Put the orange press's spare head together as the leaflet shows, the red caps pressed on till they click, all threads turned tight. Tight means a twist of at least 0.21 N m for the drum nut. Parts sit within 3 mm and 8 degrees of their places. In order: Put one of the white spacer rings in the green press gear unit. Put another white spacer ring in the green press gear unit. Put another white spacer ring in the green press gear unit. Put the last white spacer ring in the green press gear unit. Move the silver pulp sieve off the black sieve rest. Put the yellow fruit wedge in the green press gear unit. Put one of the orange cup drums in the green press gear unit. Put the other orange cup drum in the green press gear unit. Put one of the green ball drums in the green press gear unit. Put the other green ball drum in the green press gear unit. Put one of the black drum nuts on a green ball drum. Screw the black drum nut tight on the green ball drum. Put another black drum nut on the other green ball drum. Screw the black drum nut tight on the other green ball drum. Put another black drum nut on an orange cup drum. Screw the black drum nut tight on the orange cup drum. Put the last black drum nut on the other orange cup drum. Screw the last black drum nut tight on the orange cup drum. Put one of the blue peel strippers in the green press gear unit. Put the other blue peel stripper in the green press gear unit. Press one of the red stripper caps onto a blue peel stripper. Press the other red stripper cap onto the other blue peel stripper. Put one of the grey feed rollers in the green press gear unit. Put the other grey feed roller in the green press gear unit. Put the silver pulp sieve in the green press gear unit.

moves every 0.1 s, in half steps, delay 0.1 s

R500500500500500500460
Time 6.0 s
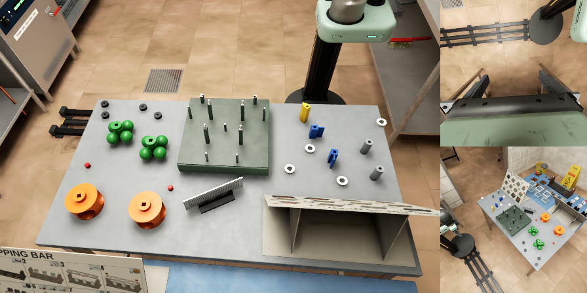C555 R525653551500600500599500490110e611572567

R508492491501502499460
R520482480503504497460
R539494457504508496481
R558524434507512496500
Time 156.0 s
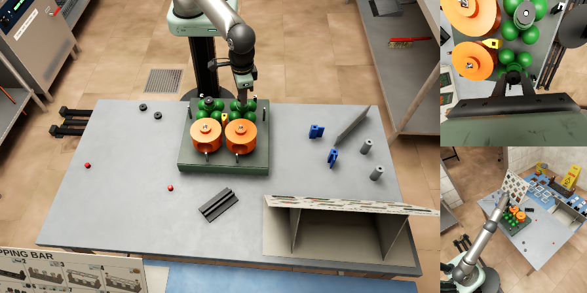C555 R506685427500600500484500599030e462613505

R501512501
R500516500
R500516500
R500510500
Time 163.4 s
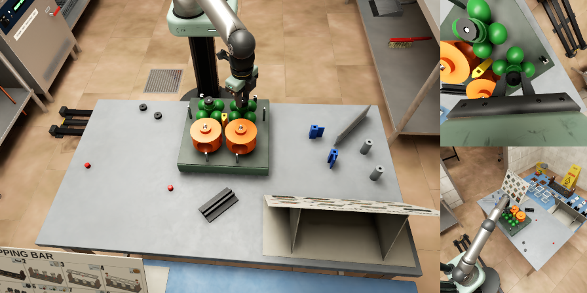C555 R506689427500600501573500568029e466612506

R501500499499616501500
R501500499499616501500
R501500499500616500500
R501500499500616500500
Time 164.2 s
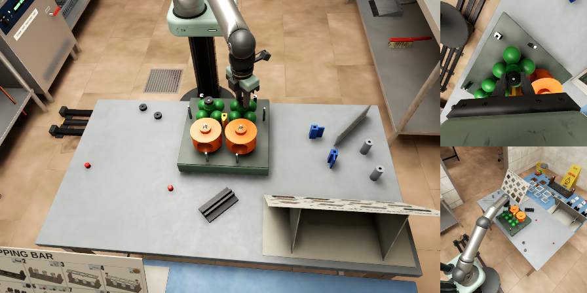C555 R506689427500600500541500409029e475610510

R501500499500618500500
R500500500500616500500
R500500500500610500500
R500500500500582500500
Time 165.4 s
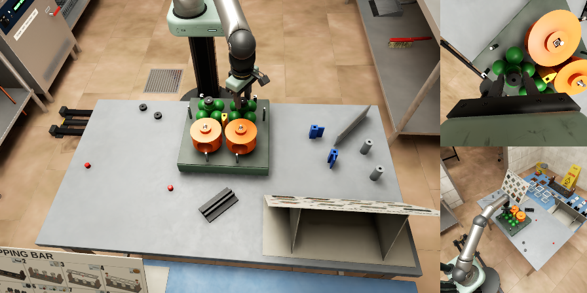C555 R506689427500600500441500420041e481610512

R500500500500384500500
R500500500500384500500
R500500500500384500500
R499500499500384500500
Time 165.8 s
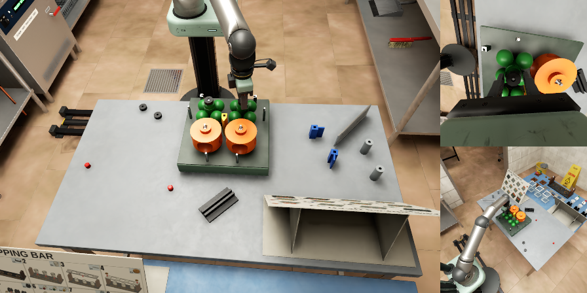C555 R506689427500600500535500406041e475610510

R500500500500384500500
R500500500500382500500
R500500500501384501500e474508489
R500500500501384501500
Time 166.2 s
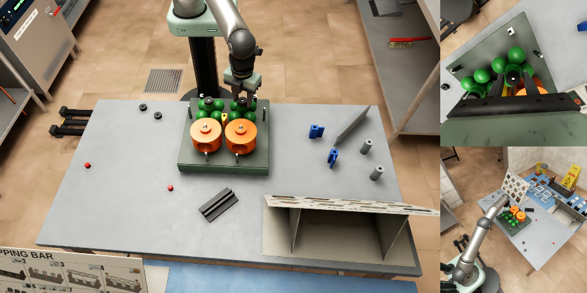C555 R506689427500600500595500468041e471611508

R500500500500384500500
R500500500500384500500
R500500500500384500500
R500500500500384500500
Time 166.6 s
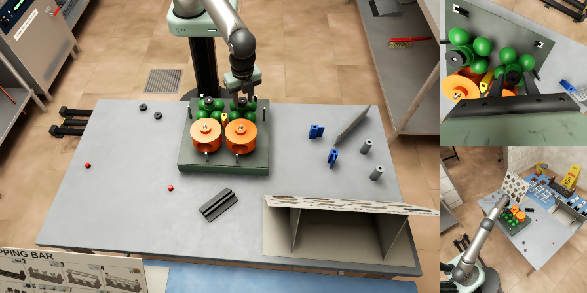C555 R506689427500600500584500554041e466612507

R501500501500384500500
R500500500501384501500
R500500500501384501500
R500500500500384500500
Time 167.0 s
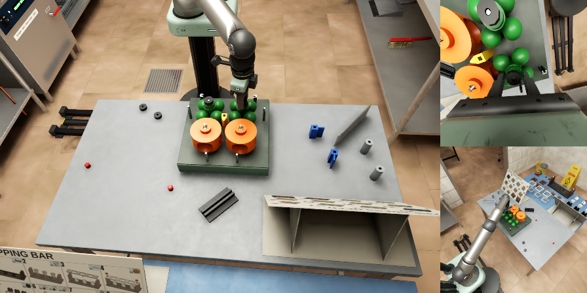C555 R506689427499600500511500599041e463614505

R500500500500384500500
R500500500500382500500
R500500500500382500500e479514490
R500500500500384500500
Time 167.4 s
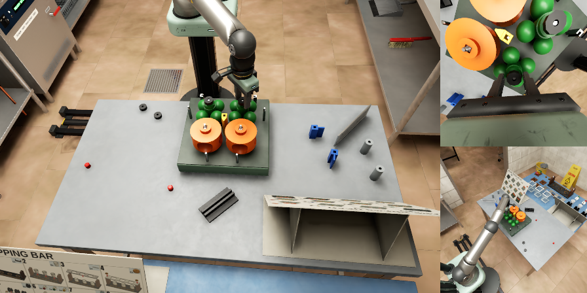C555 R506689427500600500429500571041e459616503

R500502500500390500500
R500500500500418500500
R500500500500450500479
R500500500500478500500
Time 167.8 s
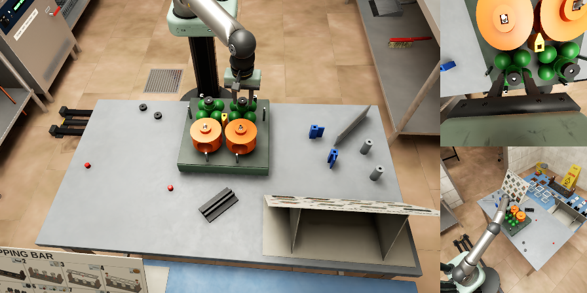C555 R506689427500600500400500507041e457618502

R500500500500494500500
hold
hold
hold
R501502501500550500500
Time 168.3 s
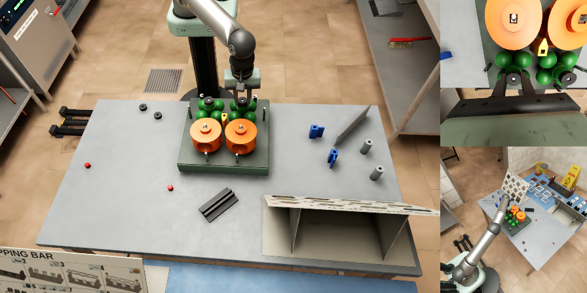C555 R506689427500600500400500501030e457618502

R501502501500600500500
R501502501500614500500
R501502501500616500500
R503502500500618500500
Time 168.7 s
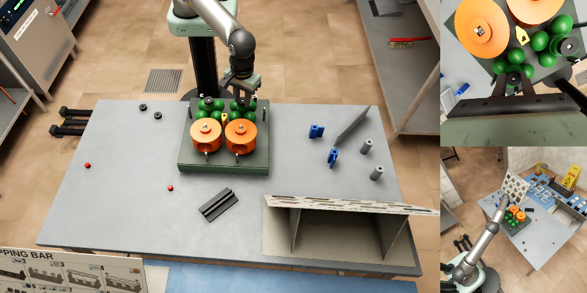C555 R506689427499600500424500566030e459616503

R503502500499618499500e509494503
R503502500499616499500
R501502499499616499500
R501502499500616500500
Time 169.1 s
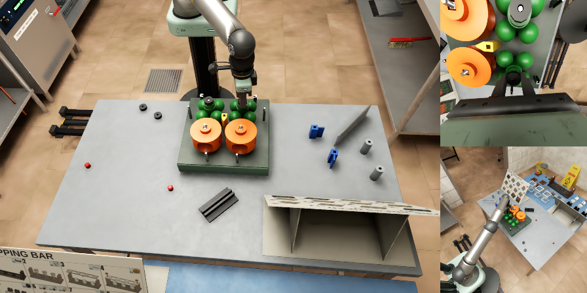C555 R506689427500600500504500600029e462614505

R501502499500616500500
R501502499500616500500
R501502499500618500500
R501502499500618500500
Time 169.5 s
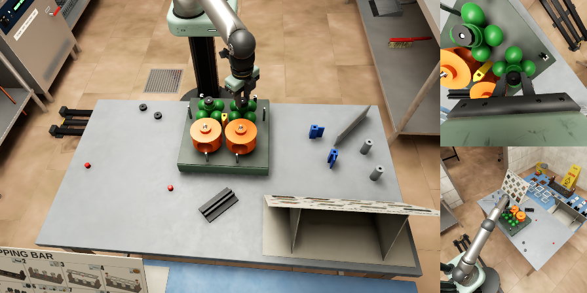C555 R506689427500600500587500550029e467612507

R501502499500616500500
R501502499500616500500
R501502499500616500500
R501502499500616500500
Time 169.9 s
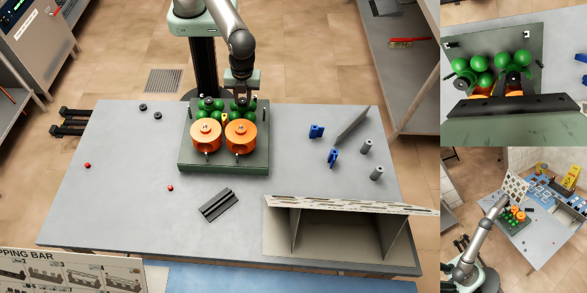C555 R506689427500600500597500475029e470611508

R501502499499618501500
R501502499499618501500
R501502499500616500500
R501502499500616500500e516500507
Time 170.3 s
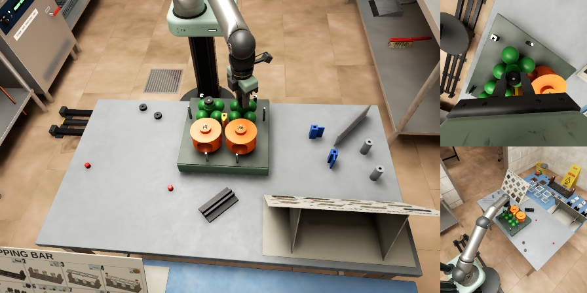C555 R506689427500600500541500409029e475610510

R501502499500616500500
R501502499500616500500
R501502499499610501500
R501502499499582501500
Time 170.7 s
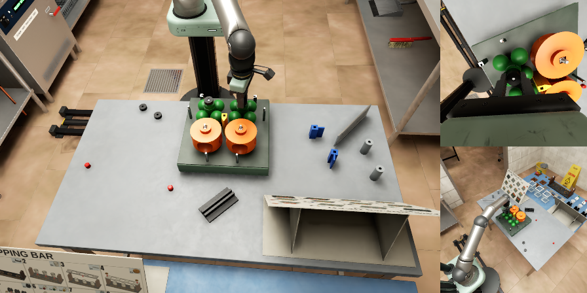C555 R506689427500600500447500415029e480610512

R501502499500550500512
R501502499500524500500
hold
R500500500499500501500
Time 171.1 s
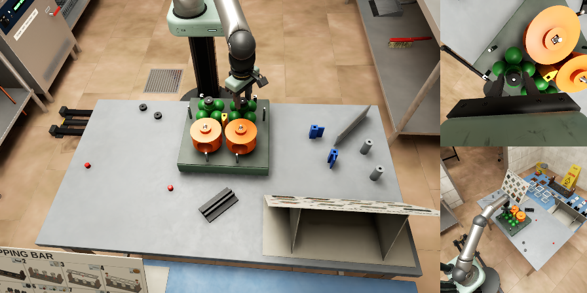C555 R506690427500600500428500430041e482611512

R499498501499492501500
R500500500500450500500
R499500499500406500500
R499500499500386500500
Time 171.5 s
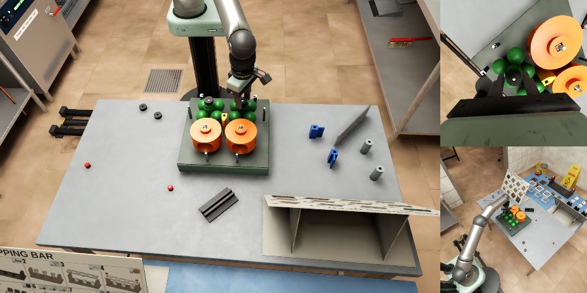C555 R506690427500600500449500414041e481610512

R500500500500384500500
R500502500500384500500
R500500500500384500500e473502490
R499500501501384501500
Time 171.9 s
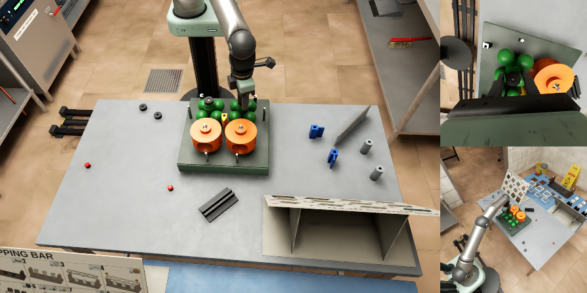C555 R506689427500600499545500411041e475610510

R499500501501384501500
R500500500500384500500
R500500500500384500500
R500500500500384500500
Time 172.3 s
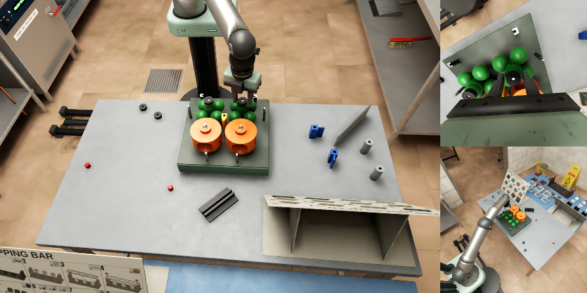C555 R506689427500600499595500468041e472610509

R500500500501384501500
R500500500501384501500
R501500499500384500500
R500500500500384500500
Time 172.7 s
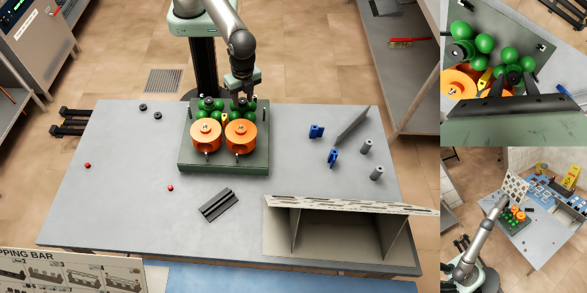C555 R506689427500600500578500563041e467612507

R499500501500382500500
R500502500500382500500
R500500500501384501500e479514488
R500500500501384501500
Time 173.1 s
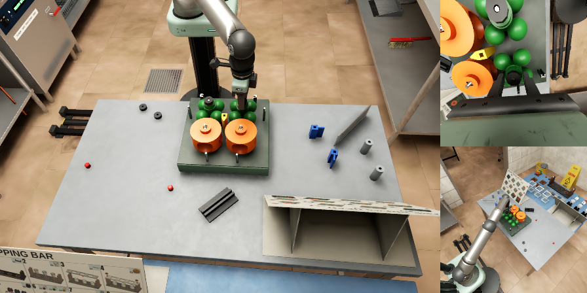C555 R506690427500600500511500599041e464613506

R499500499500384500500
R500500500500384500500
R501500501500384500500
R500502500500384500500
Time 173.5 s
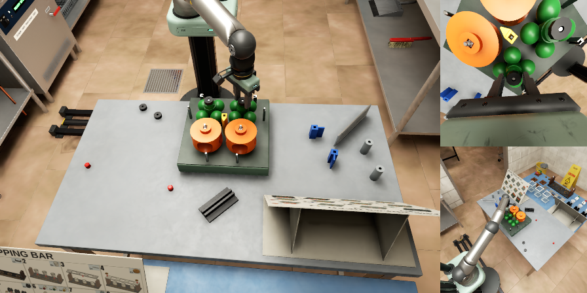C555 R506690427500600500422500563041e459616503

R500500500500388500500
R501500499500418500500
R500500500500452500479
R500500500500476500500
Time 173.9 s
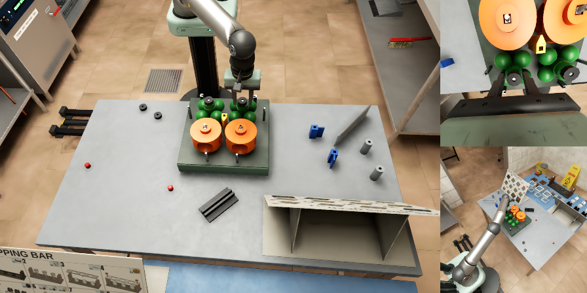C555 R506690427500600500400500508041e457618502

hold
hold
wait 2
R500500500500550500500
R500500500500598500500e507496504
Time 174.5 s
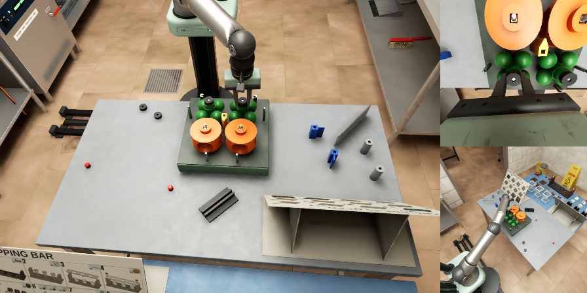C555 R506690427500600500400500506029e457618503

R501500501500612500500
R501500501500612500500
R503500500500614500500
R501500499500616500500
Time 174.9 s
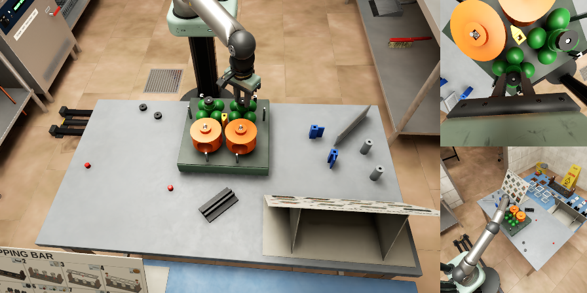C555 R506690427499600500439500579029e460616504

R501500499499614499500
R501500499499614499500
R501500499500614500500
R501500499500614500500
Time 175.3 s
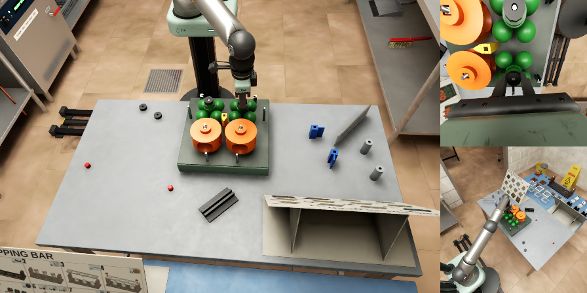C555 R506690427500600500522500597029e464614505

R501500499499614501500
R501500499499614501500
R501500499500614500500e514494505
R501500499500612500500
